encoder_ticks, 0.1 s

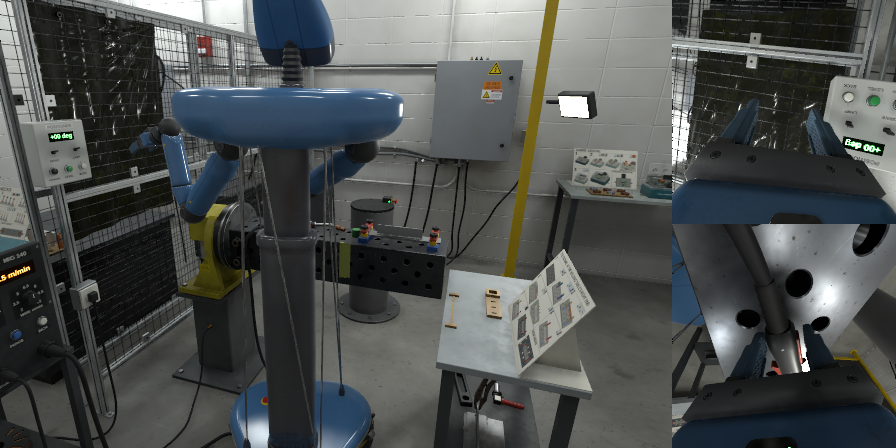R joints -41 52 37 -19 -93 123, 587 128 173, 15 -29 -94, 98 14 11, 52. L joints 60 35 135 0 -105 0, 346 676 557, 45 79 -42, -87 50 0, 68. Torso joints 657. Base. Camera -1247 -218 791, 95 6 -31, 7 -100 1
1584,2641,2465,1836,985,3449,52,2730,2447,3585,2047,851,2048,68,657,0,0,2048

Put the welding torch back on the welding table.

1583,2640,2483,1836,969,3444,52,2730,2449,3584,2046,850,2048,94,657,0,0,2048
